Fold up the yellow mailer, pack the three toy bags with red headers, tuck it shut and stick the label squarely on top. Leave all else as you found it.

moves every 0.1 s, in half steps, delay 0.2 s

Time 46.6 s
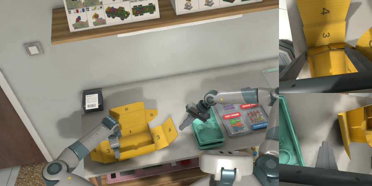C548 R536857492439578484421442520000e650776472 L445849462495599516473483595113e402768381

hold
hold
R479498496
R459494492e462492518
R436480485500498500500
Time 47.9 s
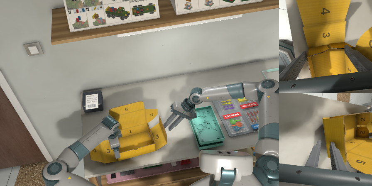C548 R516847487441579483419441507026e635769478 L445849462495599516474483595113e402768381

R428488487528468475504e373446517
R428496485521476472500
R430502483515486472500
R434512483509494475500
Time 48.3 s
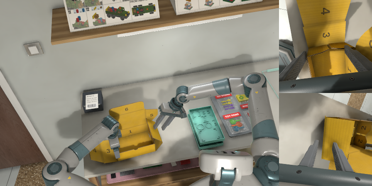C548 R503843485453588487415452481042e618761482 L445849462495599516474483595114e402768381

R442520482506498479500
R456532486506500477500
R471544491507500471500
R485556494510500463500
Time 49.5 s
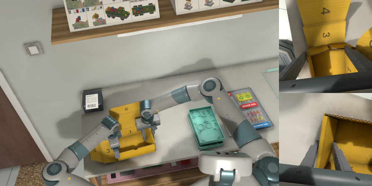C548 R490862481499600500404499473039e569760477 L445849462495599516474483595114e402769381

R514506503500500500490
R517506504500500498490
R514506503502500498490
R512506503502498498491
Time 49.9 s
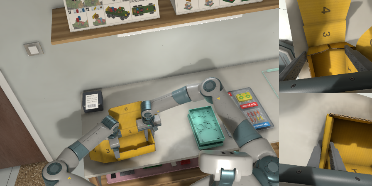C548 R492863482499600500404499473019e569760477 L445849462495599516474483595114e402768381

R508506501502498498493
R504504502500498498495
R504504500500498500495
hold
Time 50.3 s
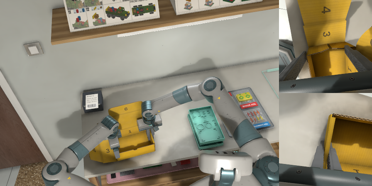C548 R493863482500600500404500474009e570759477 L445849462496599516474483595114e402768381

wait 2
R504504500500498500500 L502484496494500499509
L505456491492494497500
L518442482489466487500
L537440472486432477500e503476506
L557454468481406470500e505486510
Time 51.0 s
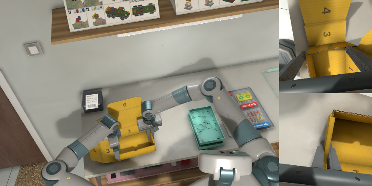C548 R493863482500600500404500474009e570759477 L445846462496599514472485595122e402768381

L568464475478394466490e507494513
R504504500 L575474490478392464500
L579480504478390464500
L582484514480390464500
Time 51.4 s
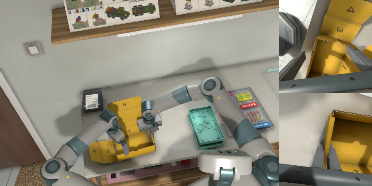C548 R493863482500600500404500473009e570759477 L453839457508600506429502571112e403764382

L582486518480390464500e510516515
L582486519480392466500
L579490522481398468500
L577496520485426475500
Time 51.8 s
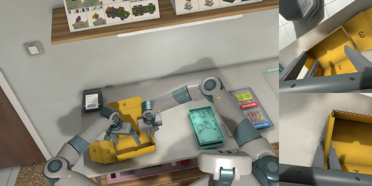C548 R493863482500600501404500473009e570759477 L466836459525597505404524516112e404766384

L572506519
L560524516497484494500
L548544513
L533560509
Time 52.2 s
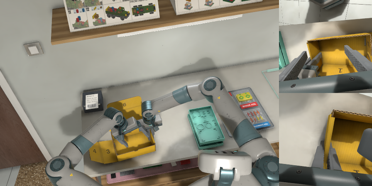C548 R493863482500600501404500473009e570759477 L478836463534593509410536476112e405769386

L525566505e516536516
L514560503e511528511
L508554499
L502550498
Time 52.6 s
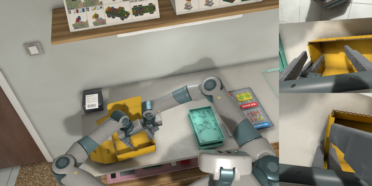C548 R493863482500600501404500473009e570759477 L483845464535593509410536475112e409773390

L498552498
L494560497
R502504498498500500510 L492572497
R502504498498500500504 L491574495
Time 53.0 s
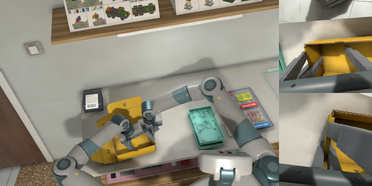C548 R493863482500600501404500473009e570759477 L484850465536593510411538476113e409777390

hold
L489568495492498521507
L489566493
hold
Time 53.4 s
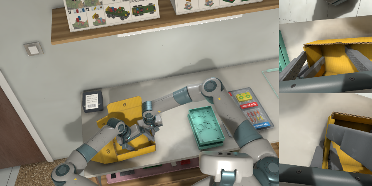C548 R493864482500600500404500473013e570760477 L484852465546588513415547479116e407782387

R500500504
hold
hold
hold
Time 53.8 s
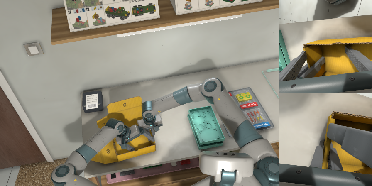C548 R493864482500600500404500473013e570760477 L484852465546588513415548479116e407783386

hold
hold
hold
hold
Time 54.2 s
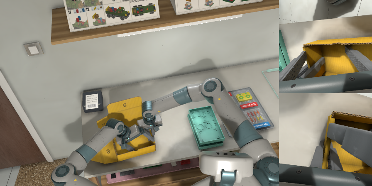C548 R493864482500600500404500473013e570760477 L484853465546588513415548479116e407783386

R502502504
R503502506
hold
hold
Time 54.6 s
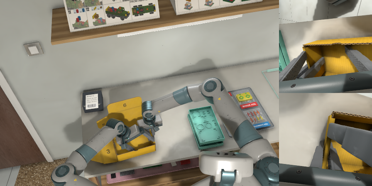C548 R493864482500600500404500473013e570760477 L484853465546588513415548479116e407783386

R502502504
hold
hold
hold
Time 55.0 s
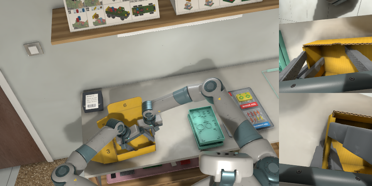C548 R493864482500600500404500473013e570761477 L484853465546588513415548479116e407783386

hold
hold
hold
hold
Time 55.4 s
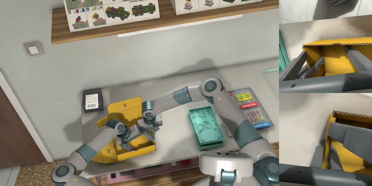C548 R493864482500600500404500473013e570761477 L484853465546588513415548479116e407783386

hold
hold
hold
hold
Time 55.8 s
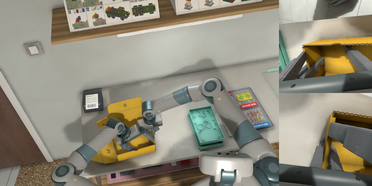C548 R493864482500600500404500473013e570761477 L484853465546588513415548479116e407783386

hold
hold
hold
hold
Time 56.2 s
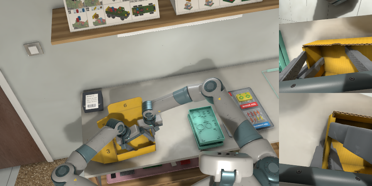C548 R493864482500600500404500473013e570761477 L484853465546588513415548479116e407783386

R500500502500500500487 L493556493
L495536492489494527500
L497510494
L499484494
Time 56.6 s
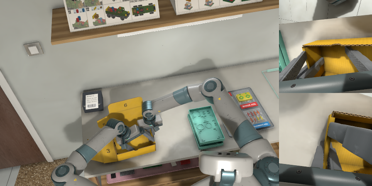C548 R493864482500600500404500473010e570761477 L484853465546588513415548479116e407783386

L498456496e511446527
L477418492e497434506
L448384487499500506460
L403394480500500502460
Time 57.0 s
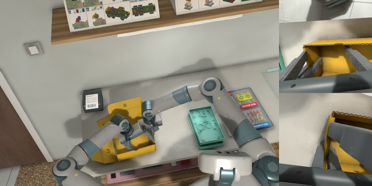C548 R493864483500600500404500473009e570760477 L483851464537593510411538475113e409778390

L369430476500500500460
L345468478502500496460
L335490481501500492460e455504416
L333498481503500486460
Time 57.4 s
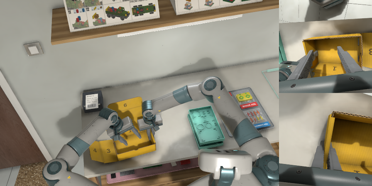C548 R493864483500600500404500473009e571759477 L468834462535593510410536475057e403768383

L333500481504500481500
L333500483506500479500
L335502481506500479500
L335502483508500479500e492518477
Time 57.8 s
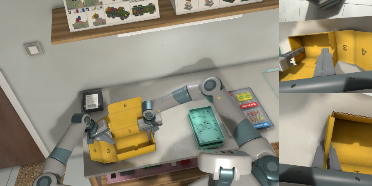C548 R493864483500600500404500473009e571760477 L441834459542590511414544475000e396770369

L339508483508500479500
L358538489508500479500
L385576492506500479500
L426620500505500485500
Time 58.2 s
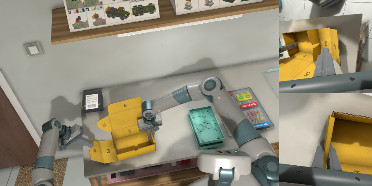C548 R493864483500600500404500473009e571760477 L414834456553583515420555477000e394773362

L464640506503500492500
L511610513
L550560519e516532518
L575504522e500500502
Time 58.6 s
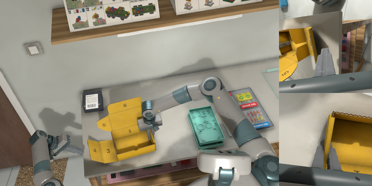C548 R493864483500600500404500473009e571760477 L401852456561578517425563479000e398783369

L585470521500500502512
L580452520
L576446518498500504519
L572450517498500504500
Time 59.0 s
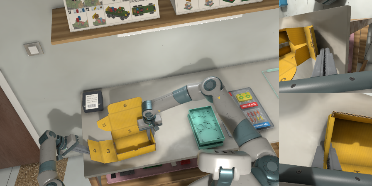C548 R493864483500600500404500473009e571760477 L411854460560578517425563479012e399786369

L572456519499500506505
L570464517497500512500
L568472517494500521512
L568480517493500527500
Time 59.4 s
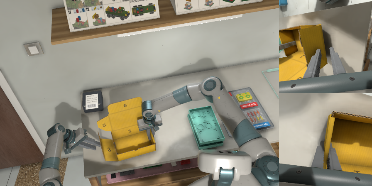C548 R493864483500600500404500473009e571760477 L423847463558580516423560479026e397782368

L570486517491500529504e514462541
L570494519491500529500
L570502517493500529500
L566512517495500525500
